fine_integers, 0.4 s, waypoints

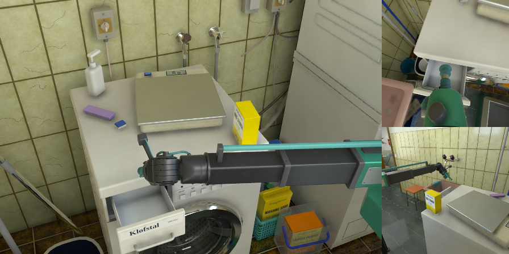R 349 841 1106, 73 22 -64, 41 -90 16, 40. Camera -473 951 1914, 75 -24 -62, -30 -95 1
34872,84095,110644,-27282,-7074,-13127,4000

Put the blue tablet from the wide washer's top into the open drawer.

49182,84907,111175,-28648,-10180,-7243,4000
